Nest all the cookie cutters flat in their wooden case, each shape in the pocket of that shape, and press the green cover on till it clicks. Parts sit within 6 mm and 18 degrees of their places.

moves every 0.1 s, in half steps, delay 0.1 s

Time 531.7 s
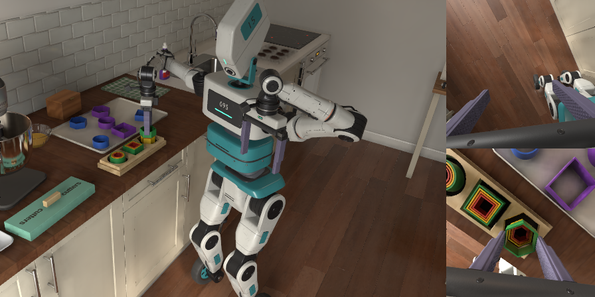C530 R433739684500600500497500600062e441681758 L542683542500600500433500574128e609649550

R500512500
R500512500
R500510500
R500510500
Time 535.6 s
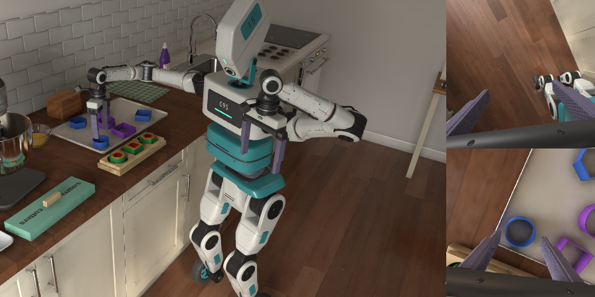C530 R382744677501600500519500598081e425690738 L542683542500600500433500574128e609649550

hold
hold
hold
R500508500
R500518500
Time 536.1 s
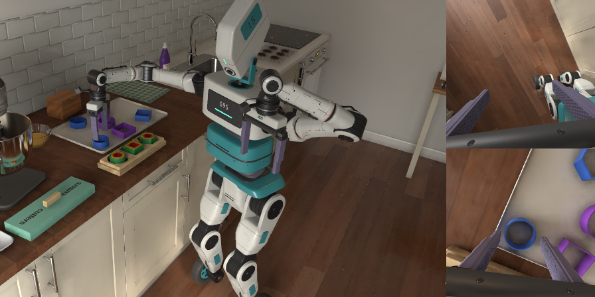C530 R382745677500600500520500598081e425690738 L542683542500600500433500574128e609649550

R500528500e502496506
R500532498
R498524498
R500516498
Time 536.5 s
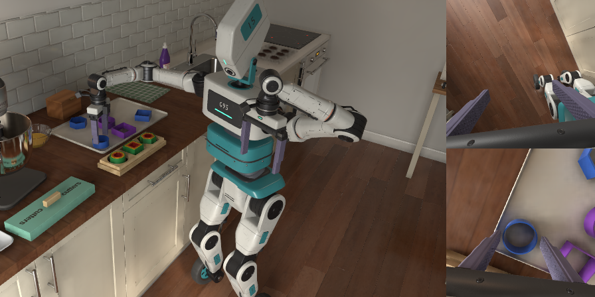C530 R382750677500600500520500598081e425690738 L542683542500600500433500574128e609649550

hold
R500502500
hold
hold
R500500500500500500484
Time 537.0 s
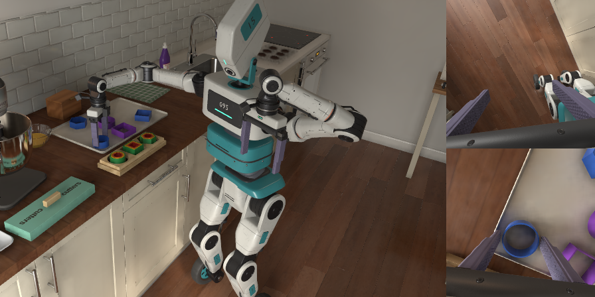C530 R382752677500600500520500598081e425690738 L542683542500600500433500574128e609649550

hold
hold
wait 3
R500498500500500500491
R500486500
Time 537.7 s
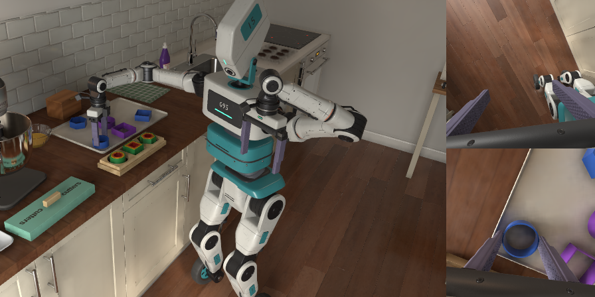C530 R382752677500600500520500598071e425690738 L542683542500600500433500574128e609649550

R500472500
R502452498
R505436492500504500500
R522434470500508500500
